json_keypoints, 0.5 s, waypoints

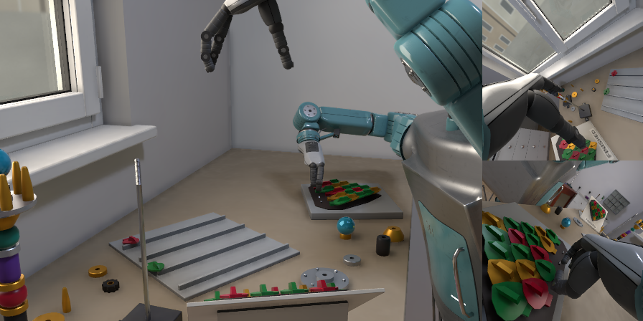R 339 -415 35, -5 11 -99, 14 99 10, 8, tips 17 30 106, 18 62 108, 6 43 73. L 561 87 416, 0 0 -100, -100 0 0, 96, tips 15 12 123, 21 -106 124, 4 -106 125. Base. Camera 618 846 464, -5 -96 -26, -100 6 -1
{"right": {"points": [345.4, -427.9, 154.3, 337.3, -428.8, 33.8, 341.2, -401.1, 36.6], "thumb": [17.4, 29.6, 106.4], "index": [18.1, 62.0, 108.3], "middle": [6.3, 43.2, 73.0]}, "left": {"points": [560.7, 87.0, 535.7, 502.7, 87.0, 415.7, 618.7, 87.1, 415.7], "thumb": [15.2, 12.0, 123.1], "index": [21.2, -105.7, 124.2], "middle": [4.1, -106.2, 125.3]}, "base": [0.0, 0.0, 0.000]}

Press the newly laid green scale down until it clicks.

{"right": {"points": [344.8, -427.8, 131.1, 338.2, -427.6, 10.6, 341.8, -401.3, 13.4], "thumb": [17.4, 31.4, 105.7], "index": [18.1, 61.7, 108.2], "middle": [6.3, 43.8, 73.9]}, "left": {"points": [560.7, 87.0, 535.6, 502.7, 87.0, 415.6, 618.7, 87.1, 415.6]}, "base": [0.2, -0.1, 0.000]}
